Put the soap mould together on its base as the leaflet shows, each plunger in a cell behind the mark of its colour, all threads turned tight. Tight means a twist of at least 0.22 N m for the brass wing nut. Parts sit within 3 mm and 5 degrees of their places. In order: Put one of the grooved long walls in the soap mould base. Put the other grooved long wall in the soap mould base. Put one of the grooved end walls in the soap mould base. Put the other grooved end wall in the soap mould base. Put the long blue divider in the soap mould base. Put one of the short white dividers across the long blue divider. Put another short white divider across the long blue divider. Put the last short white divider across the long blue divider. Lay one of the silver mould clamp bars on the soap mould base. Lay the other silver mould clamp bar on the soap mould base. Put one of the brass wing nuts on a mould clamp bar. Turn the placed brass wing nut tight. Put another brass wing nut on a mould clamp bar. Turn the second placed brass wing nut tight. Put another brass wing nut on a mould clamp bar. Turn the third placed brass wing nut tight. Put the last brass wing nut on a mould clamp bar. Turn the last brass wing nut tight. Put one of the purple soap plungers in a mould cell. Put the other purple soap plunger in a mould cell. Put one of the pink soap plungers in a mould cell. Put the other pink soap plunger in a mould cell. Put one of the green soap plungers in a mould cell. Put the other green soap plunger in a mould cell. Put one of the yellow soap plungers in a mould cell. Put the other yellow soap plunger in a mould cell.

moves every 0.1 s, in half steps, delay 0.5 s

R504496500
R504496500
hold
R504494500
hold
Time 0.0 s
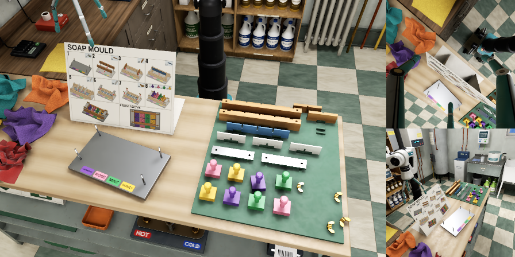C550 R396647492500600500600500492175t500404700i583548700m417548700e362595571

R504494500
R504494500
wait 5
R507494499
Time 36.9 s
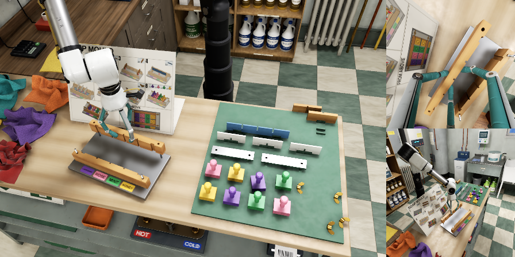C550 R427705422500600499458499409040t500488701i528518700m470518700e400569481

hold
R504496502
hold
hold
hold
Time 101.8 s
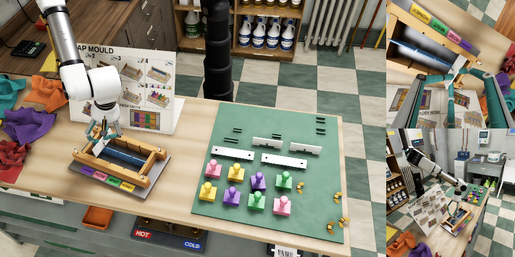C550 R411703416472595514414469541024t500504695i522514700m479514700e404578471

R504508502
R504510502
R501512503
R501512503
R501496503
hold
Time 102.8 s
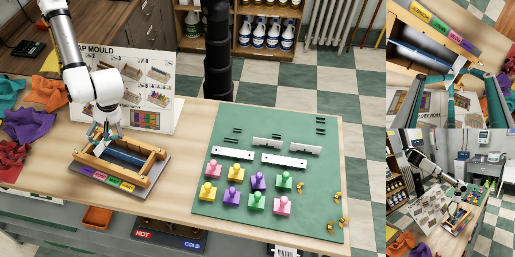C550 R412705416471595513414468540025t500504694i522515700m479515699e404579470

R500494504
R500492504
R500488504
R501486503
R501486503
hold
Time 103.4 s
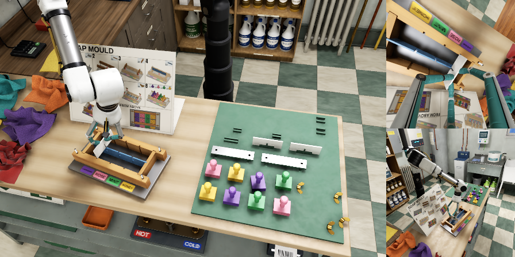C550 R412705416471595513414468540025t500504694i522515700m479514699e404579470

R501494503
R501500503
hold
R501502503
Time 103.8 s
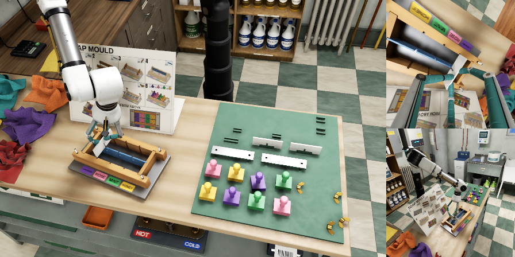C550 R411704416471595513414468540025t500504694i522515700m479514699e404578471

hold
hold
hold
hold
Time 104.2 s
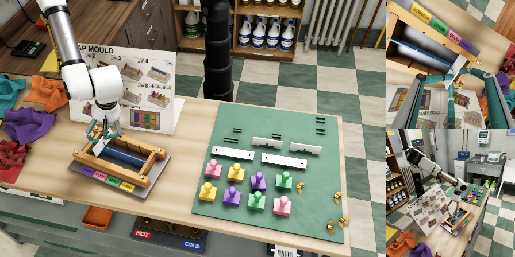C550 R411703416471595513414468540025t500504694i522515700m479514699e404578471

R503502503502500501500
R503504503
R504508502501500503500
R501510503501500503500
R501512503
R501512503
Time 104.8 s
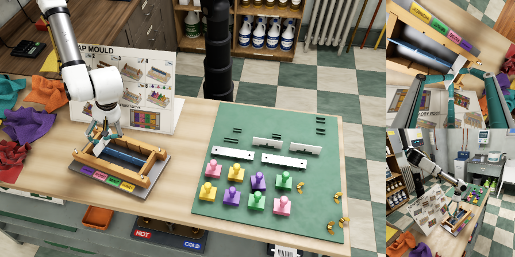C550 R411704416471595513414468540025t500504694i522515700m479514699e404578471

R501496503
Rt500502501i499495499m500496500
Rt500504501i498492499m501493500
Rt500505501i497490499m501491500
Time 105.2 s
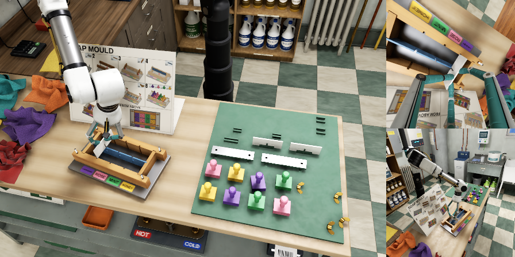C550 R412705416470594514414467540025t500504694i522515700m479514699e404579470

Rt500506500i497488498m502489499
Rt500509497i496486497m503488498
Rt500512494m503488497
R501494503
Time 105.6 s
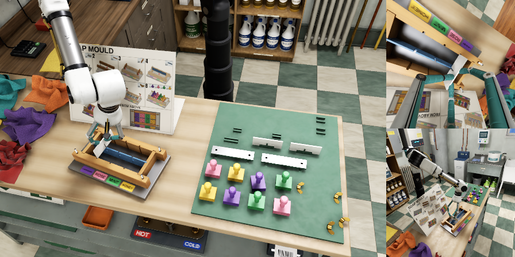C550 R412705416470594514415467540025t500504694i522515700m478515700e405580470

R501490503
R501486503
R501484503
R501486503
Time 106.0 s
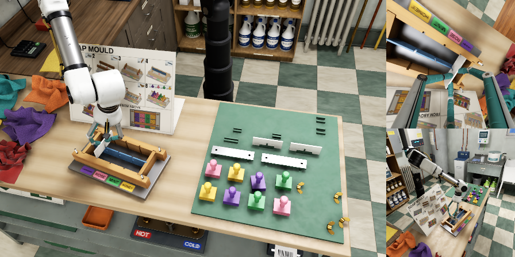C550 R412705416470594515415467540022t500501698i522513700m478512701e405580470

hold
R501498503
R501502503
hold
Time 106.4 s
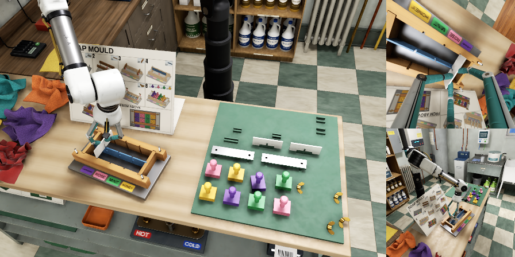C550 R411704416470594514415467540022t500502697i522513700m478512701e405579470

R500502504
hold
hold
hold
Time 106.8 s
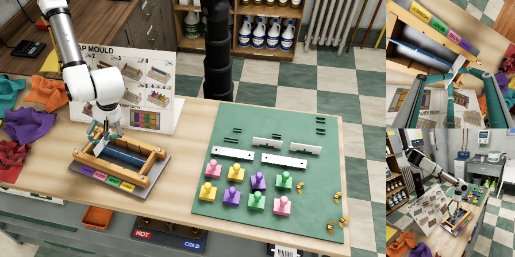C550 R412703416470594514415467540022t500502697i522513700m478512701e404578470

hold
R501496503499500497500
R501496503498500495500
R498494504497500492500
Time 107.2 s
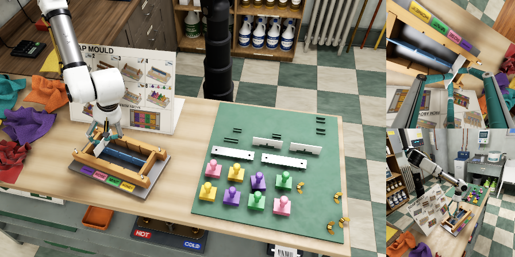C550 R411704416470594514415467540022t500502697i522513700m478512701e404579470

R498494506495500491500
R498496506495498491500
R498498506495498491500
R498502504
R500508504
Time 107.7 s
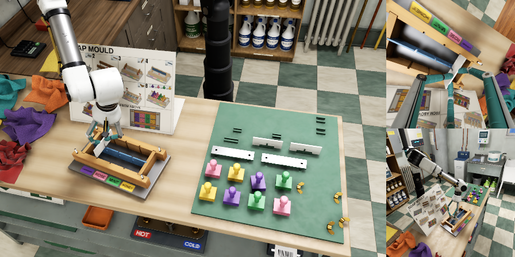C550 R412704416471595514414468540022t500502697i522513700m478512701e404578470

R501512503
R503512503
R501512503
R501514503
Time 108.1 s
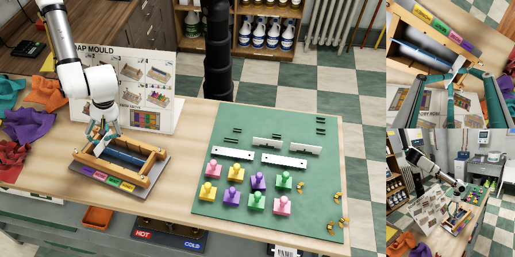C550 R411704416476596511412473540022t500502697i522513700m478512701e404576472

R501494503
hold
R500490500
hold
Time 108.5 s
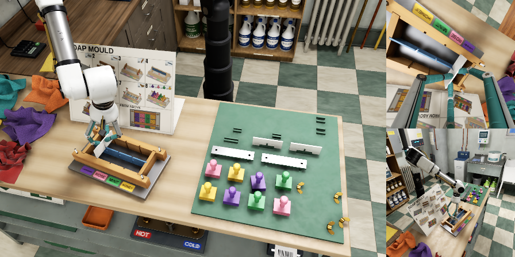C550 R411706416477597511412474540022t500502697i521513700m478512701e403576472

hold
hold
R501494503
R501490503
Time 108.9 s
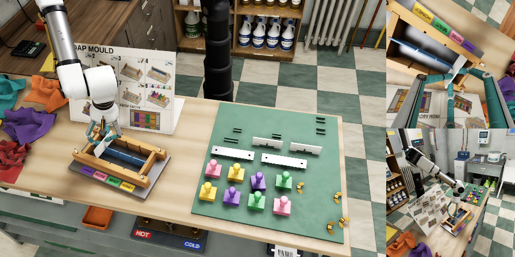C550 R411706416477597511412474540022t500502697i521513700m478512701e403576472

R501484503
R501480503
R501480503
R501484503
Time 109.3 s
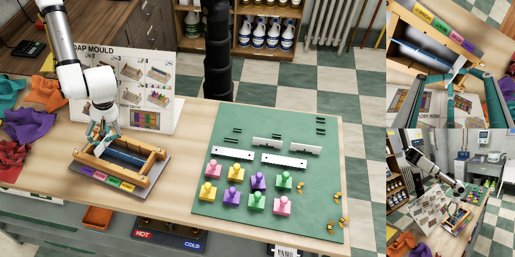C550 R411706416477597511412474540022t500502697i521513700m478512701e403576472

hold
R501496503
R501500503
R501502503
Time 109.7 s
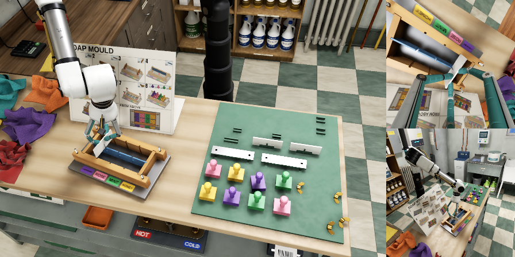C550 R411704416477597511412474540022t500502697i521513700m478512700e403575473

hold
hold
hold
R500498504501500498500
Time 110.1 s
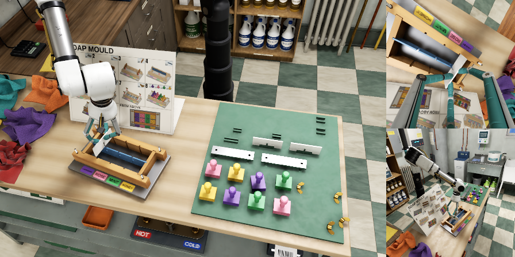C550 R411703416477597511412474540022t500502697i521513700m478512700e403575473

R501496503503502499500
R501494503505502498500
R501494503506502496500
R499496502506500496500
R501500503506500496500
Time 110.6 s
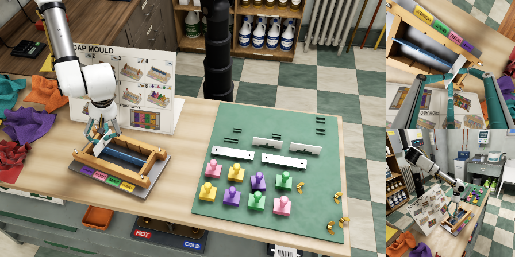C550 R411703416477597511412474540022t500502697i521513700m478512700e403575473

R501502503
hold
hold
R501498503
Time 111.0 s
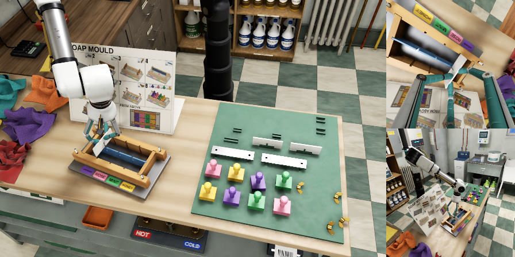C550 R411703416478597514412475540022t500502697i521513700m478512700e403575473

hold
hold
R501498503
R499502502
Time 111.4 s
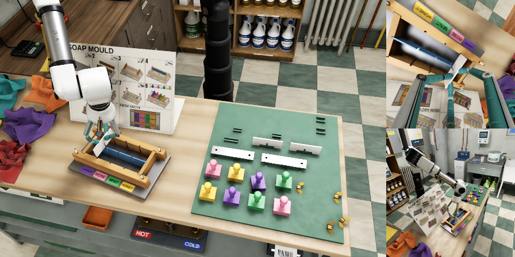C550 R411703416480597516412475540022t500502697i521513700m478512700e403577472

R499506502
R500508500
R502510501
R501512503
R501512503
R501512503
R501512503
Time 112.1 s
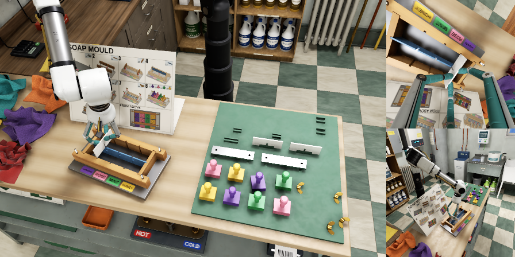C550 R411704416480597516412475540022t500502697i521513700m478512700e404577472

R501512503
R500512504
R500512504
R501512503
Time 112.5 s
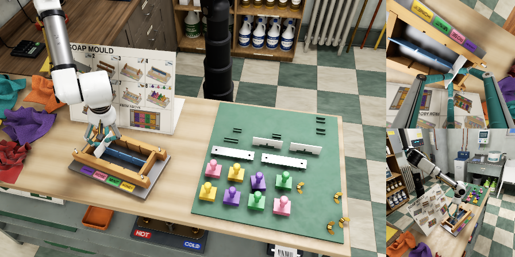C550 R411706416480597516412475540022t500502697i521513700m478512700e404578471

R501512503
R501496503
hold
R501496503
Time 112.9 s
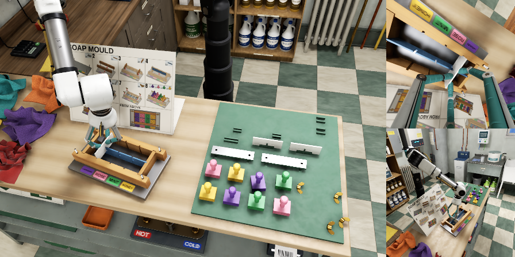C550 R411709416480597516412475540022t500502697i521513700m478512700e404580470

hold
hold
hold
R502498505
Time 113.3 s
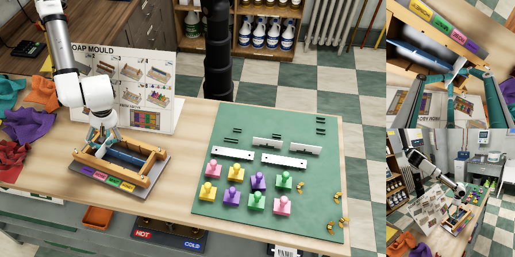C550 R411710416479597516412475540022t500502696i521513700m478513700e404581470

R503498508
R501498507
R499498506
R497498503
R498498499
R499498497
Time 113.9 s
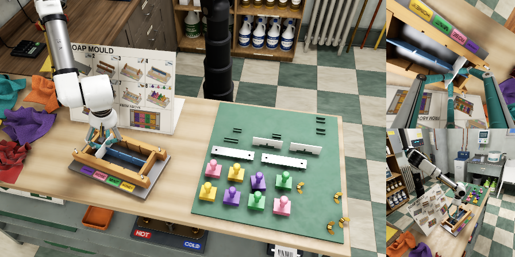C550 R411710416480597516412475540022t500502696i521513700m478513700e404580470

R502498496
hold
R506498501
R507498503
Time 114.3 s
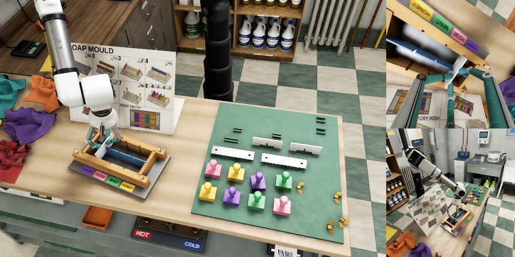C550 R411710416480597516412475540022t500502696i521513700m478512700e404580470

R506498507
R505498509
R502498510
R500498504
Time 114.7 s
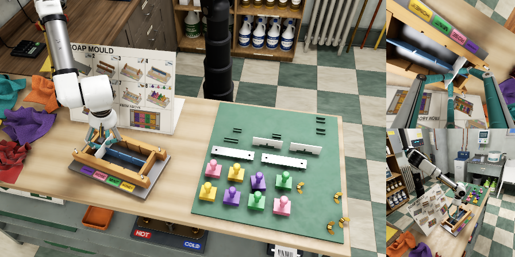C550 R411710416480597516412475540022t500502696i521513700m478513700e404581470

R499498502
hold
hold
hold
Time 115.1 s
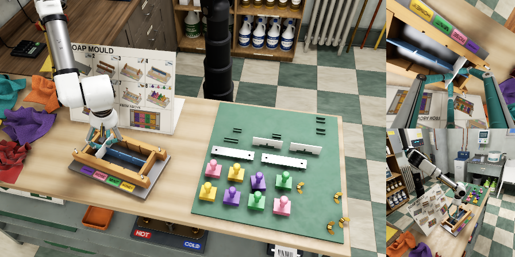C550 R411710416480597516412475540022t500502697i521513700m478512700e404580470

hold
R501500503
R501504503
R501508503
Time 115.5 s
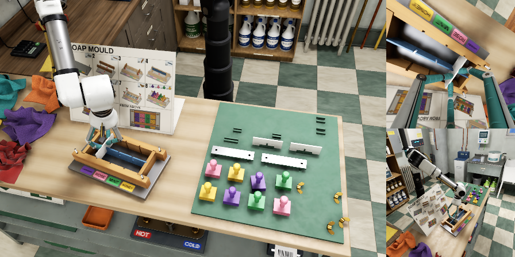C550 R411710416480597516412475540021t500502697i521513700m478512700e404580470

R501510503
R501510503
R501512503
R501512503
R501512503
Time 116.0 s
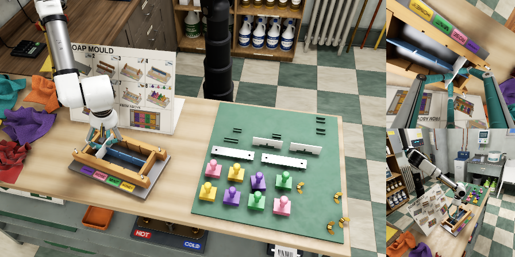C550 R411710416480597516412475540021t500502697i521513700m478512700e404581470

R501510503
R501510503
R501510503
R501508503
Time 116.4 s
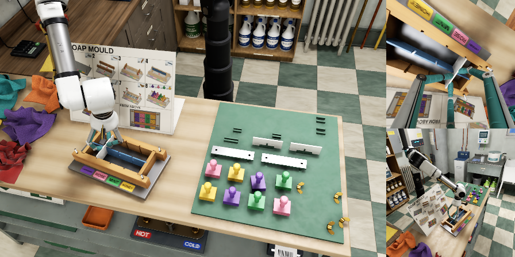C550 R411712416480597516412475540021t500502697i521513700m478512700e405582469

R501496503
hold
hold
hold
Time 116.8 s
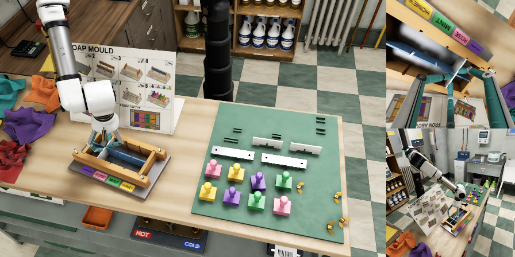C550 R411714416480597516412475540021t500502697i521513700m478512700e405583468

hold
hold
Rt500490502i509505500m491505500
Rm492505500
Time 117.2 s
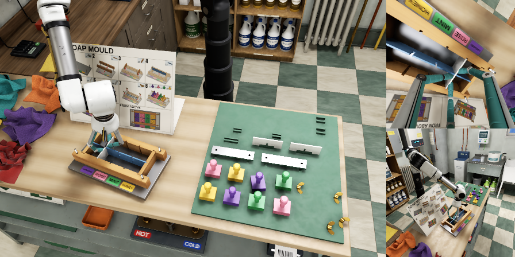C550 R411714416480597516412475540022t500502696i521513700m478513700e405583468

Rt500489503i509505500m491505500
Rt500490502i505503500m491505500
Ri501501500m491505501
Rt500497500i498499500m490505502
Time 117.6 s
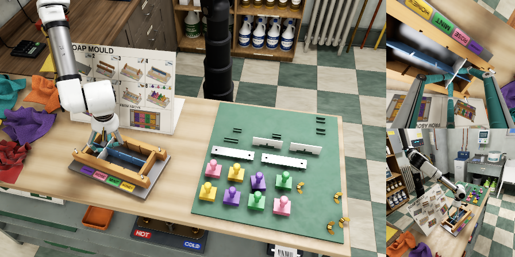C550 R411714416480597516412475540021t500501697i521513700m478513700e405583468

Rm492503502
Rm493501502
Rm493500502
Rm493499502
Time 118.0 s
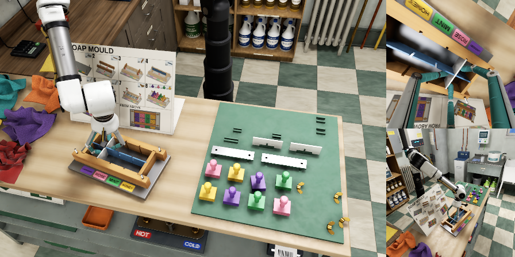C550 R411715416480597516412475540042t500486700i532518700m473516699e405583468

Rm493499501
Rm493498500
hold
Rm492499499
hold
Rm491500500
R501492507m491501501
R501482507m491501502
R501470507m493501502
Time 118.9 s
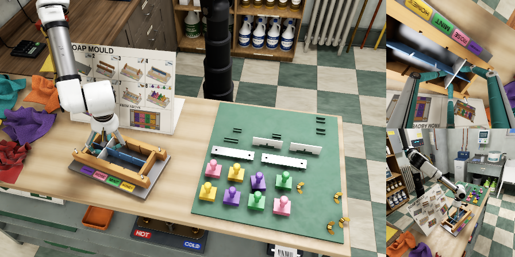C550 R411715416480597516412475539040t500485700i529517700m473515700e405583468

R501452507
R505438504500502500500m498502501
R519432502500506500500m503501500
R539432502500512500500i501500500m504500499
R569446502498520499500
R598460501496528500500i501501500m502500499
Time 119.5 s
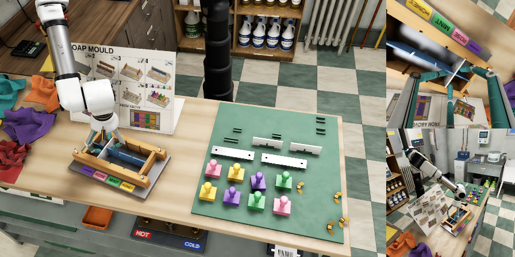C550 R411713416480597516412475539042t500485700i529517700m470516701e405582469

R624476500496536500500m501500499
R644486499496542500500
R656494498496546500500
R661496500494546499500
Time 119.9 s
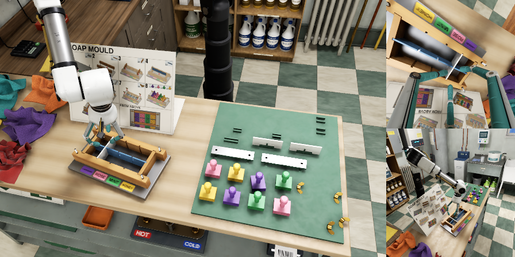C550 R413703416480597516413475542043t500485700i529517700m469517701e404577472

R663498501494546499500
R661496500496548498500
R663496501496548498500
R662496499498548499500
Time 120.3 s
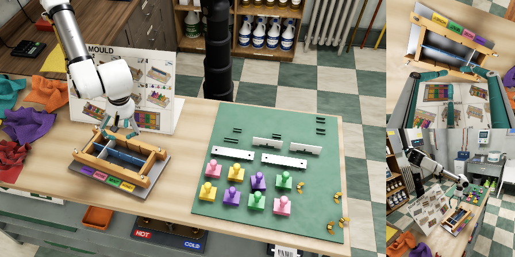C550 R431699416483597517421476557043t500485700i530518700m471517700e405579469

R664498499497548501500
R663498501497548501500e578600447
R663496501497546501500
R663496501498546499500
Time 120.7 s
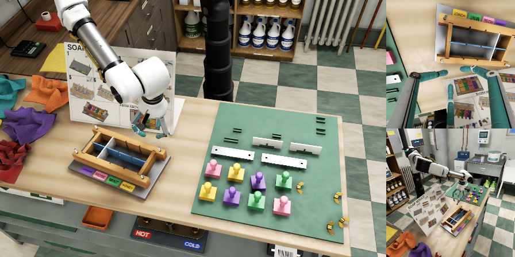C550 R457699415488598518438478576043t500485700i530518700m471517700e409592462

R661496500500546500500
R661498500500548500500
R661496500500548500500
R661498500499546502500
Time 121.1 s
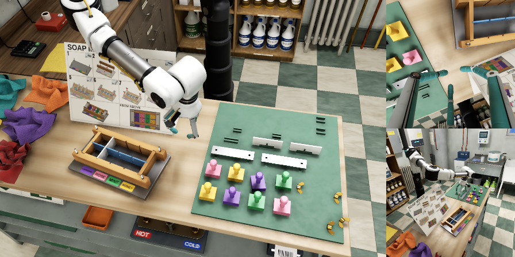C550 R483699415493598520460479589043t500485700i530518700m471517700e419609454

R659498501502544501500
R650504502502542501500
R630514502502538501500
R603524503500530500500
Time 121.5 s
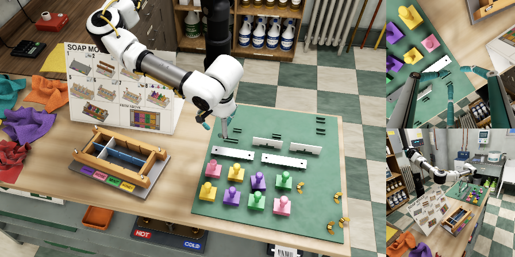C550 R509699414498598521484479597043t500485700i530518700m471517700e435622446

R571532502500522500500
R545536502
R523532503
R509526504498504499500
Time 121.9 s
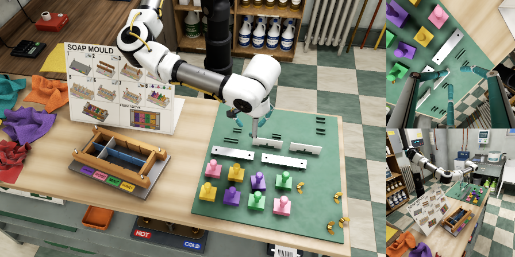C550 R534699414502598522509478597043t500485700i530518700m471517700e454630441

R503514503
hold
R499500502500500500500
hold
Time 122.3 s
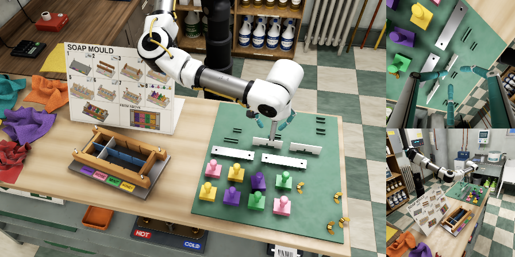C550 R548704414505597522523477595043t500485700i530518700m471517700e466635440

hold
hold
hold
hold
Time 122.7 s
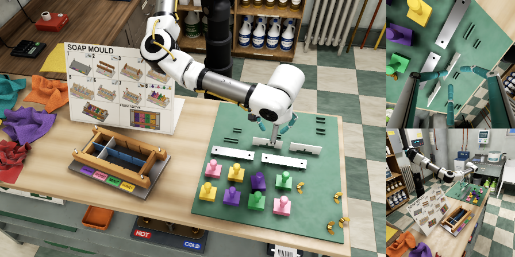C550 R549707413505597522524478594043t500485700i530518700m471517700e467636440

R498498504
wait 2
R500504504
R500512504
R499524506500502500500
R499534506
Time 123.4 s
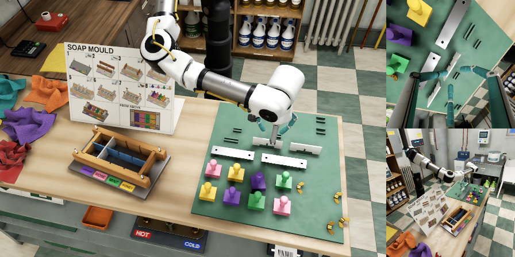C550 R549707413505597522524477594043t500485700i530518700m471517700e467636440

R499538506
R500536504
R500526500
R500516500
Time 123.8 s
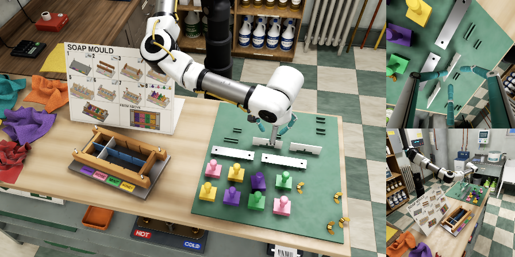C550 R549709414505597522524477594043t500485700i530518700m471517700e467636440

hold
hold
hold
hold
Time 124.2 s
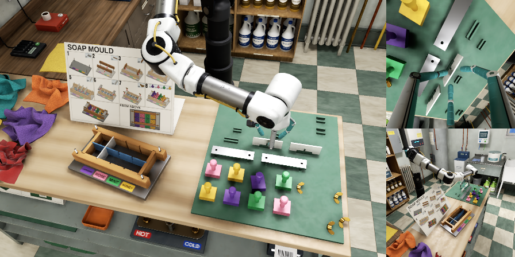C550 R549715414506597522525477594043t500485700i530518700m471517700e467638441

Rt500512497i491494500m508496500
hold
Rt500511497
Rt500510498
Rt500510498
